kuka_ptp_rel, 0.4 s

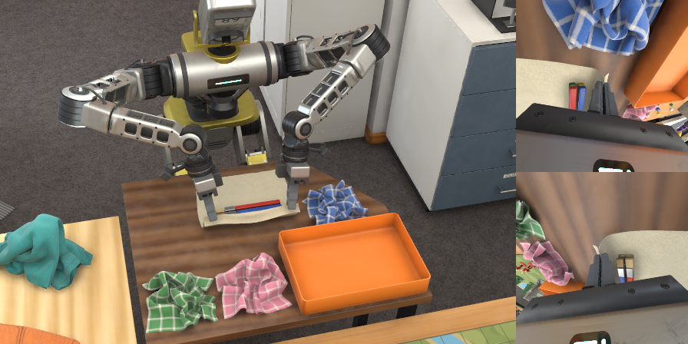R joints 117 43 -112 113 -89 65 -18, 467 -134 848, 35 13 -93, -94 5 -34, 2. L joints 129 24 -128 107 -77 50 -21, 479 70 848, 35 -14 -93, 93 -5 35, 2. Torso joints 234. Base. Camera 1727 -407 2164, -71 22 -67, 28 96 2

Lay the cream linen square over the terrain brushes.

R: PTP_REL {A1 2.35, A2 3.61, A3 -2.50, A4 15.10, A5 -19.73, A6 -0.97, A7 16.61}
R: GRIP(3.9)
L: PTP_REL {A1 1.24, A2 3.25, A3 1.36, A4 15.13, A5 -26.85, A6 1.74, A7 24.37}
L: GRIP(3.8)
SET_torso({t1 1.1})
